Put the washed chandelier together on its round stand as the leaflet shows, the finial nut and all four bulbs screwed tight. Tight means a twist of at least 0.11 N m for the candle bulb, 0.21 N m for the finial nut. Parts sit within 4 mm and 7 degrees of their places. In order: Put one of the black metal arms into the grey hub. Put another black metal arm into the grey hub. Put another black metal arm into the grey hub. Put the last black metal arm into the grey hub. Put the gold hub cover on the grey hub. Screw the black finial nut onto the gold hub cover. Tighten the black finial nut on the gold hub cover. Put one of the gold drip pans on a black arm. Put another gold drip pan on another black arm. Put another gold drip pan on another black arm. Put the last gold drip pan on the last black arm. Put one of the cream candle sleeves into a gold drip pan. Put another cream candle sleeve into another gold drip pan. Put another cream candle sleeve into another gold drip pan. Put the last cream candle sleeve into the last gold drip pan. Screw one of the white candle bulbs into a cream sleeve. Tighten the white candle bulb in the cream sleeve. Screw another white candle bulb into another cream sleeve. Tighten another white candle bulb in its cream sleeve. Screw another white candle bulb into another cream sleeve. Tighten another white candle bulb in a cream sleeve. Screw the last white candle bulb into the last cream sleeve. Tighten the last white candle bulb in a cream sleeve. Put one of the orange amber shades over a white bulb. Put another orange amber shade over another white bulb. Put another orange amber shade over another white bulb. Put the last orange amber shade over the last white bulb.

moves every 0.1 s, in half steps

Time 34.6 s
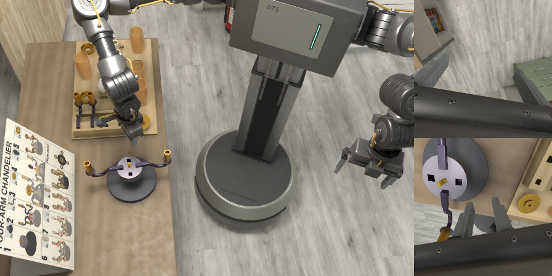C558 R456805438499600500440500580030e434705483 L613733369500600500594500466110e667652399

R431522581500432500500
R428522577501432498500
R422524575500430500500
R418522570500432500500
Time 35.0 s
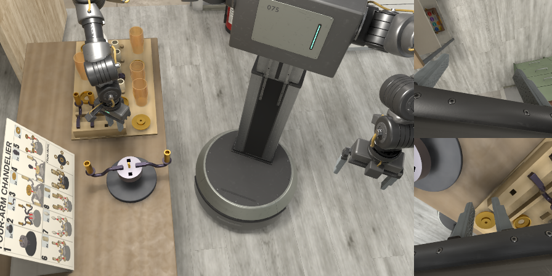C558 R440810453500600499409500542030e428707501 L613733368500600500594500466110e667652399

R410522563502432501500
R406522554500430500500e494516557
R413524542500438500500e498518543
R431528532500452500500e499518522
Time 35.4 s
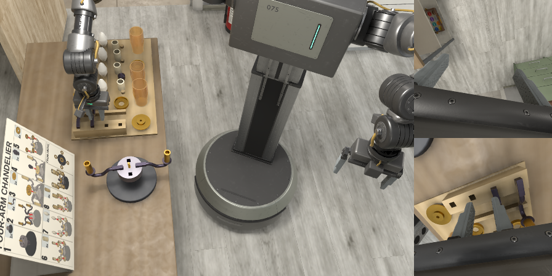C558 R422815464501600500400501498030e427709513 L613732369500600500594500466110e667652399

R454532519499468502500
R476536509499484502500
R492530503
hold
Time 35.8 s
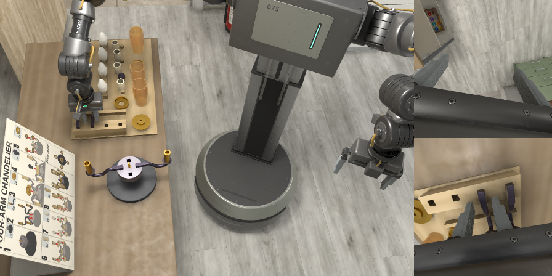C558 R417821466500600500401500488030e427712513 L613733368500600500594500466110e667652399

hold
hold
hold
hold
R500512500
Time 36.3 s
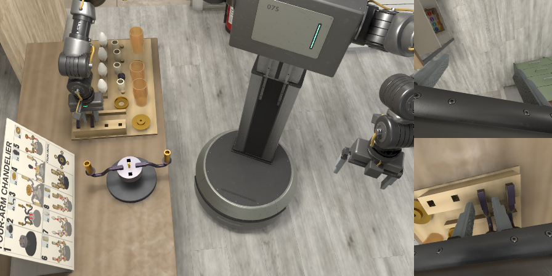C558 R417821466500600500401500488030e427713513 L613733369500600500594500466110e667652399

R502524501
R501528503
R502524501
R502514501
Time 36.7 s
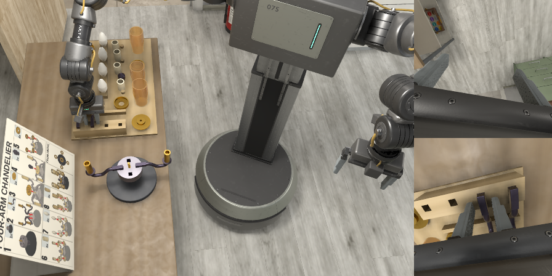C558 R417826466500600500401500488030e427715511 L613733369500600500594500466110e667652399

hold
R500500500
R500500500500500500470
hold
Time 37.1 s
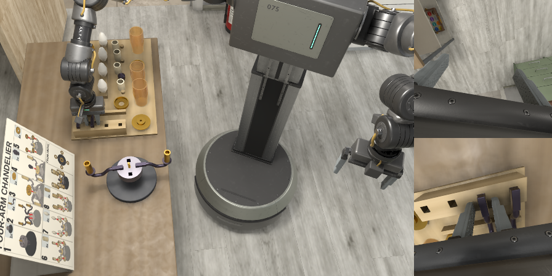C558 R418827466500600500401500488022e427715511 L613733369500600500594500466110e667652399

hold
hold
hold
hold
R500492500
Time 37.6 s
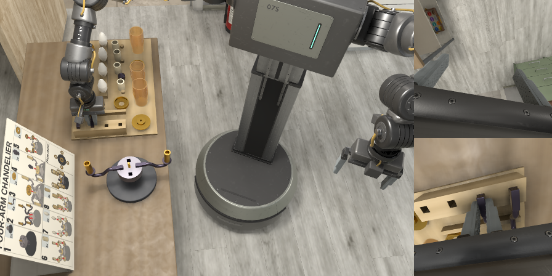C558 R417827466500600500401500488011e427715511 L613733369500600500594500466110e667652399

R500478500
R500466500
R502462501
R502462501
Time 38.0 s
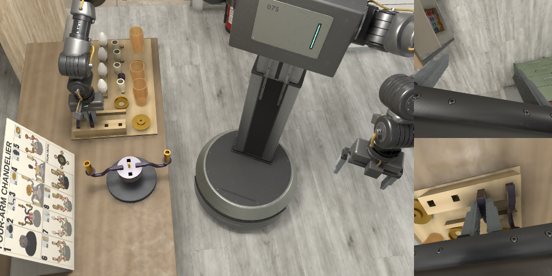C558 R418820466500600499401500488011e427713513 L613733369500600500594500466110e667652399

R500462500
R500470500
R500486500
hold
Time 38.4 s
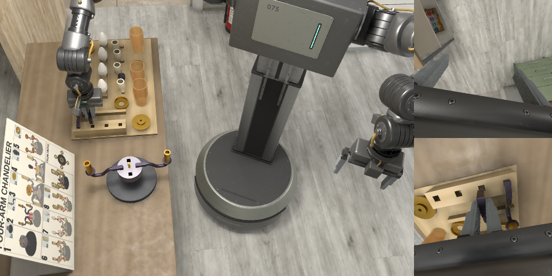C558 R417816466500600499401500488011e427711516 L613733369500600500594500466110e667652399

hold
R517492481
R536484464500498500500
R554476443500496500500
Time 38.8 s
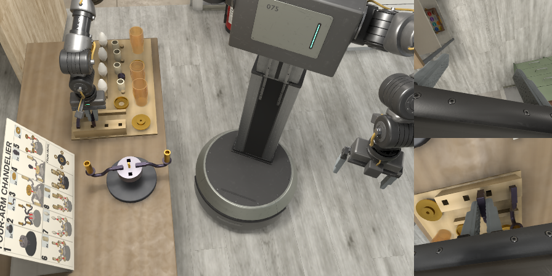C558 R422814461500600499401500487011e427710513 L613732369500600500594500466110e667652399

R563472432502496501500e506484439
R569470426502496501500
R569470424500496500500
R568472427500496500500
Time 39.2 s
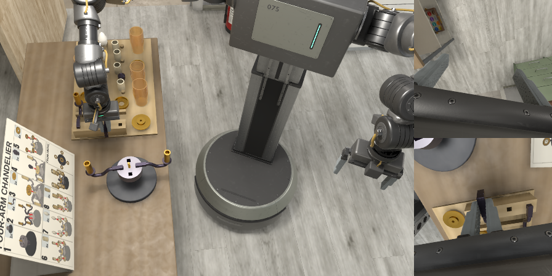C558 R436808446500600500401500484011e428708500 L613733368500600500594500466110e667652399

R569470426500496500500
R568470427501496498500
R568470427499496497500
R559478437500496500500
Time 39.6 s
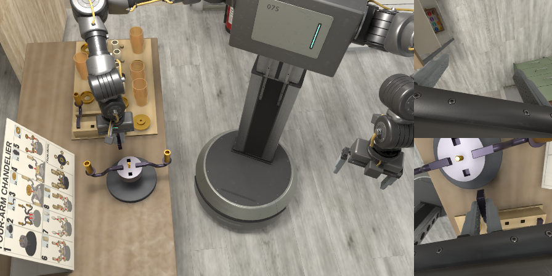C558 R450802431501600499402500482011e432706485 L613733368500600500594500466110e667652399

R548490447
R530508467500498500500e518502460
R513524486e508510477
R503528499e503512488
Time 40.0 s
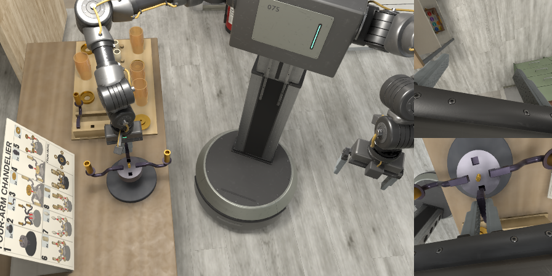C558 R455805425500600499402500480011e436706476 L613733368500600500594500466110e667652399

R499522502
R499514502
R500510500
R503506499
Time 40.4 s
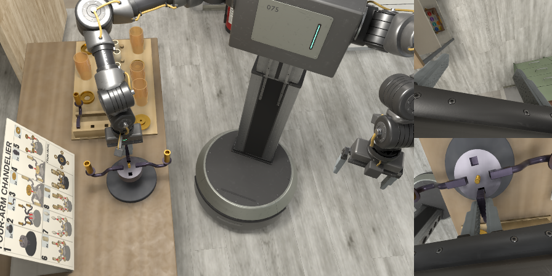C558 R455808425500600499402500480011e437708476 L613733369500600500594500466110e667652399

hold
R499500502
hold
hold
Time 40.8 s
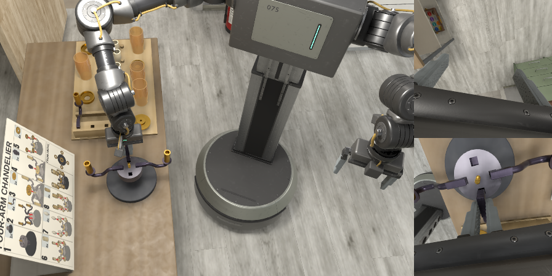C558 R455808425500600499402500480011e437709476 L613733369500600500594500466110e667652399

hold
hold
R500504500
R500508500500498500500
R499510502
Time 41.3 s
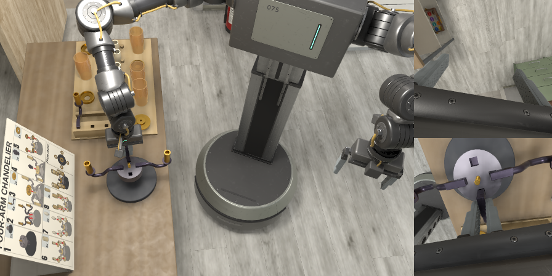C558 R455809425500600499402500480011e437709476 L613733368500600500594500466110e667652399

R499508502
R500510500
R502510501
R502510501
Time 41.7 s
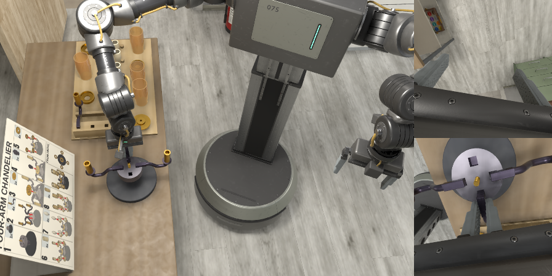C558 R455811425500600499402500480011e437710475 L613733369500600500594500466110e667652399

R500508500
R500508500
R500508500
R500510500
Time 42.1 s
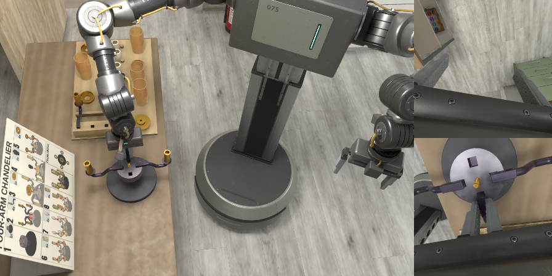C558 R455813425500600499402500480011e437712475 L613733369500600500594500466110e667652399

R500510500
R500510500
R500508500
hold
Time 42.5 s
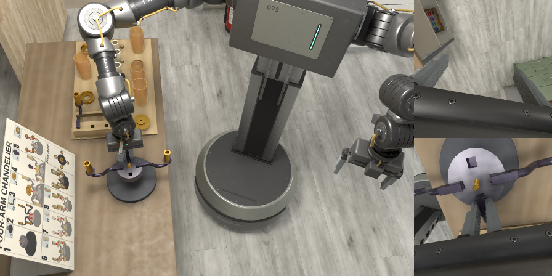C558 R455815425500600499402500480011e437713475 L613733368500600500594500466110e667652399

hold
hold
R502500501500500500515
hold
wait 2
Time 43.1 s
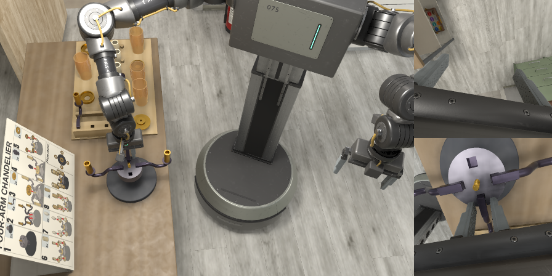C558 R455815425500600499402500480026e437713475 L613733369500600500594500466110e667652399

R500500500
hold
R500484500
R500454500
R480434506500500500504
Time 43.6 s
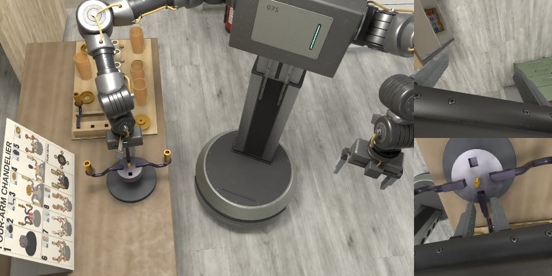C558 R455810425500600499402500480026e437711475 L613733368500600500594500466110e667652399

R448440518500502500500
R417464533502504501500
R402498542502504501500
R397520553500504500500
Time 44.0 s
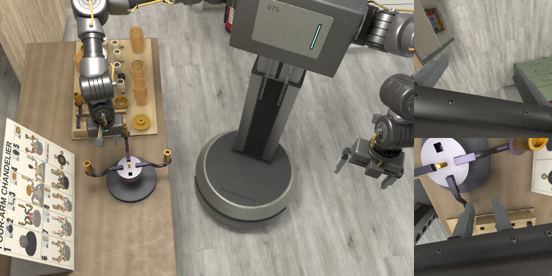C558 R438804432500600499402500482030e433706485 L613733369500600500594500466110e667652399

R400528560500504500500e480506555
R406526567500504500500
R413524573502504501500
R417524581502506501500
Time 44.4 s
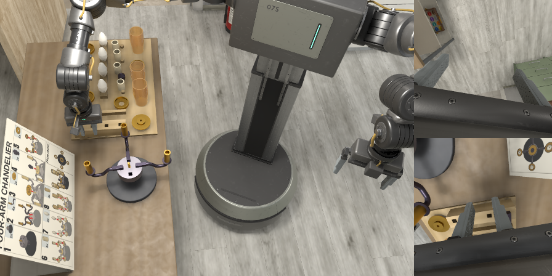C558 R419810446500600500401501485030e429708496 L613733369500600500594500466110e667652399

R424524586
R436528583499504502500
R449532574499504502500
R466534551
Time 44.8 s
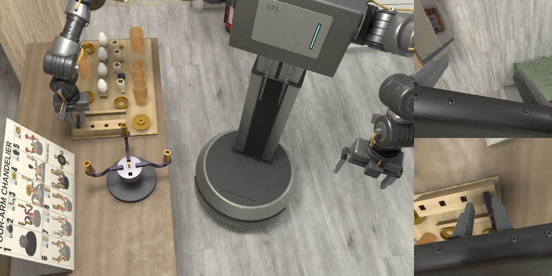C558 R406816462500600500401500488030e427711508 L613732369500600500594500466110e667652399

R484538526
R497532507
hold
hold
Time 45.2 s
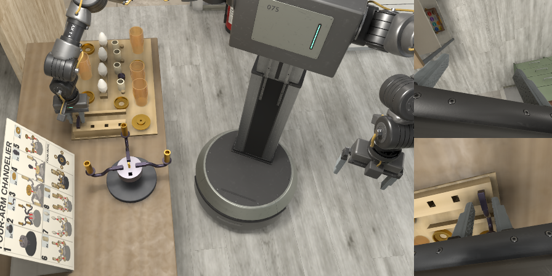C558 R405821464500600500401500488030e427714508 L613733368500600500594500466110e667652399

hold
hold
hold
R499512502
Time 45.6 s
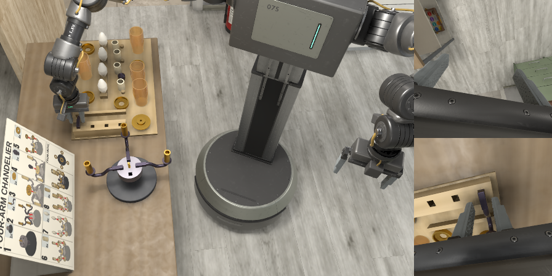C558 R405821464500600500401500488030e427714508 L613733369500600500594500466110e667652399

R499524502
R501530503
R502524501
R500514500
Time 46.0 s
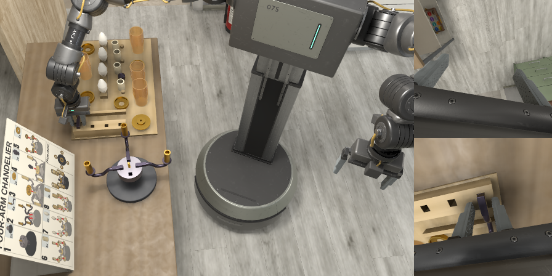C558 R405827465500600500401500488030e428717506 L613733369500600500594500466110e667652399

R500504500
hold
R500500500500500500470
R500500500
hold
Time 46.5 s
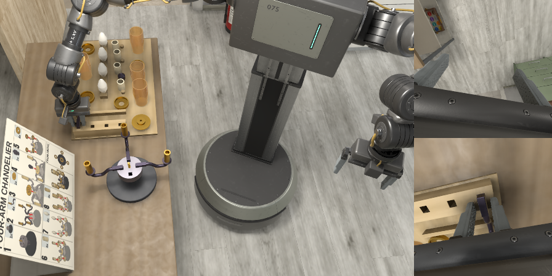C558 R405827465500600500401500488019e428717506 L613733369500600500594500466110e667652399

hold
hold
hold
R500498500
R500486500
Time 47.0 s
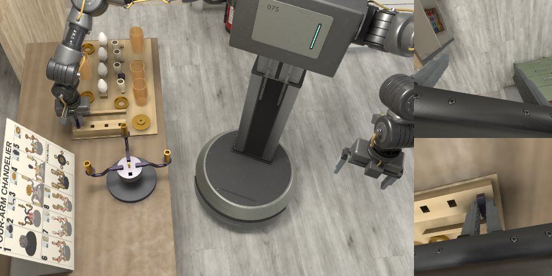C558 R405826465500600500401500488011e428717506 L613733369500600500594500466110e667652399

R500472500
R502464501
R502460501
R502460501
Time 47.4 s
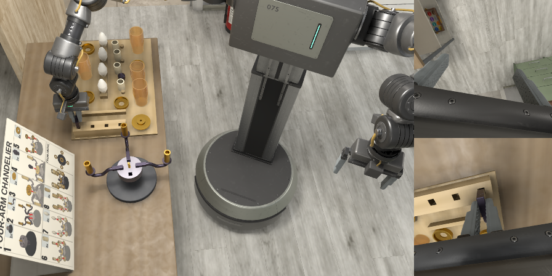C558 R405819465500600499401500488011e427714509 L613733369500600500594500466110e667652399

R500466500
R500480500
R500492500
hold
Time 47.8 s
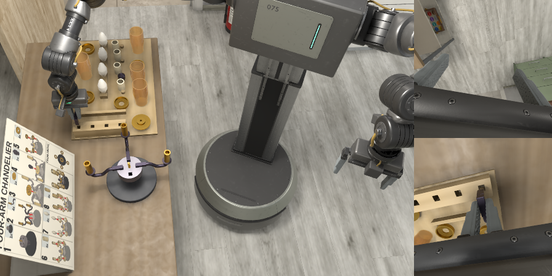C558 R405816465500600500401500488011e427711511 L613733369500600500594500466110e667652399

hold
R505488478500526500500e500492480
R512480455502552501500
R515472437502568501500
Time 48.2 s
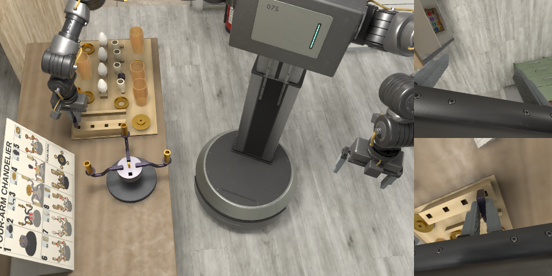C558 R406813459500600500401500512011e427710507 L613732369500600500594500466110e667652399

R519472434502572501500
R521472433500572500500
R524472436500572500500
R527470440500574500500
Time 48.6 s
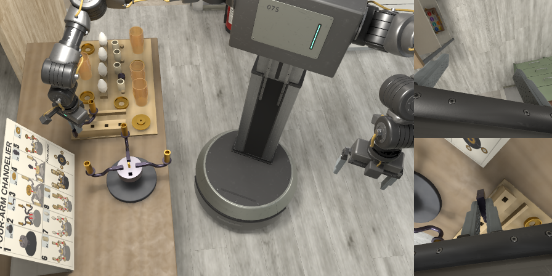C558 R411807445500600500420500560011e429710498 L613733368500600500594500466110e667652399

R529470441500574500500
R533470440500572500500
R537470442500572500500
R541468444502574501500e517484453
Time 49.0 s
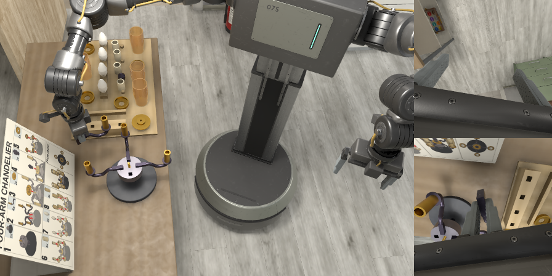C558 R418801433500600500461500592011e431710489 L613733368500600500594500466110e667652399

R541468448502574501500e518474451
R545468450500572500500e516470455
R546468451500572500500e518472455
R548470451501574498500e520474456 Le498502499
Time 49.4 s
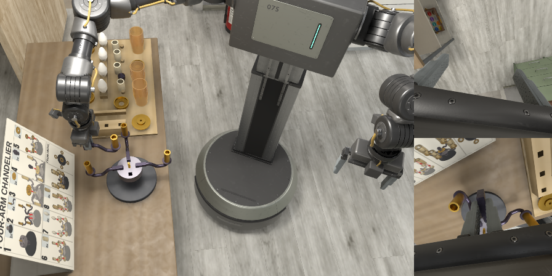C558 R427795422499600501512500599011e435705479 L613733369500600500594500466110e667652399

R549468454501574498500e522470457
R554468458500574500500e522468462
R557468462500574500500e519472467
R559470467500574500500e520472470
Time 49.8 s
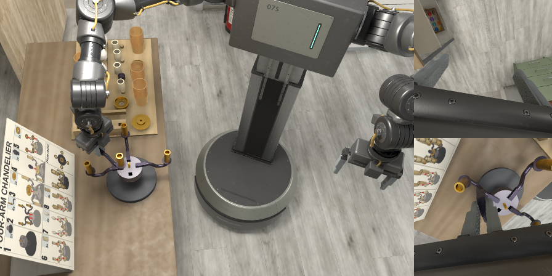C558 R438789414500600501560500580011e439699471 L613733368500600500594500466110e667652399

R561470471500574500500e519476471
R564472474500574500500e521474472
R566478475500572500500e521480472
R566498479501564498500e521488472
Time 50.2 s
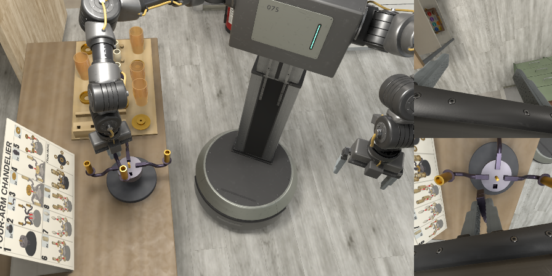C558 R451784408499600501592500539011e444694465 L613733369500600500594500466110e667653399

R562520480501554498500e519504471
R541560486500532500500e518530471
R523590493e510556478
R507594499e506566487
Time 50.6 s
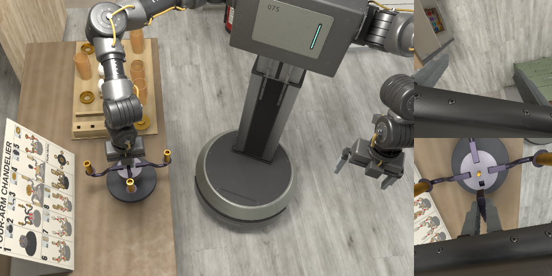C558 R459797406500600502598500521011e448700459 L614733368500600500594500466110e667652399

R500574500
R499546502498500499500
R502526501
R502514501
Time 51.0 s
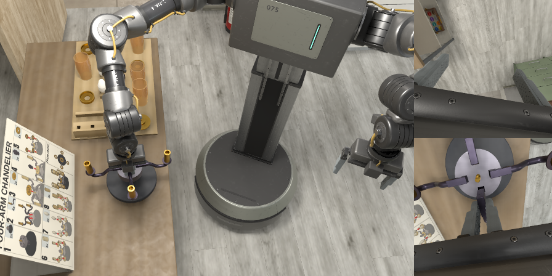C558 R459807406500600501598500521011e448708458 L613733369500600500594500466110e667653399

R500508500
R500504500
R500504500
R500502500
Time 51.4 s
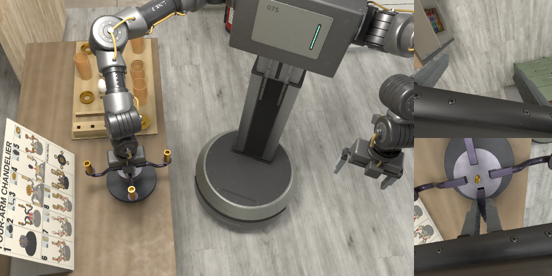C558 R459808406500600501598500521011e448709458 L613733368500600500594500466110e667653399

hold
hold
hold
hold
R500502500
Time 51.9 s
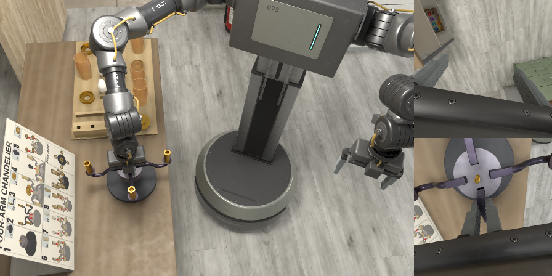C558 R459808406500600501598500521011e448709458 L613733368500600500594500466110e667653399

R500506500
R501510503
R501510503497502501500
R500510500
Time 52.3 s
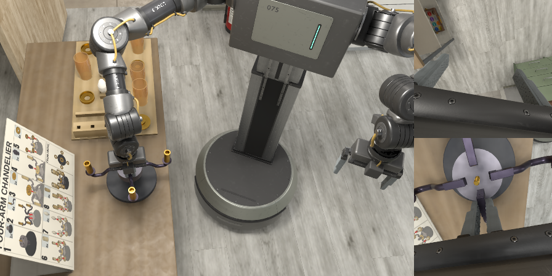C558 R459810406500600500598500520011e448710458 L613733368500600500594500466110e667653399

R500510500500500500500
R500512500
R500512500
R500512500
